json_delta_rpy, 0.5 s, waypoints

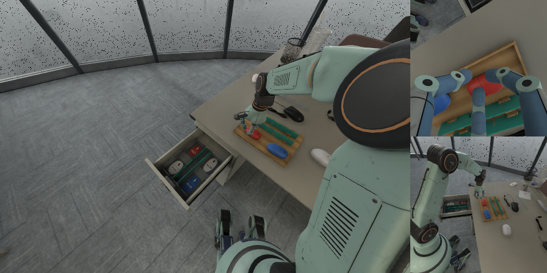R 475 75 311, -1 1 -100, 100 -6 -1, 21, tips 0 -19 147, 16 9 147, -16 9 146. Base. Head 9 57. Camera 53 221 845, 54 9 -84, 16 -99 0

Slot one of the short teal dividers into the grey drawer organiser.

{"arm": {"position": {"x": 65.9, "y": -138.3, "z": -14.8}, "rotation": {"roll": -0.8, "pitch": 0.0, "yaw": -31.1}, "index": {"index_x": -0.2, "index_y": 0.0, "index_z": -0.2}, "middle": {"middle_x": -0.3, "middle_y": 0.1, "middle_z": 0.1}}}
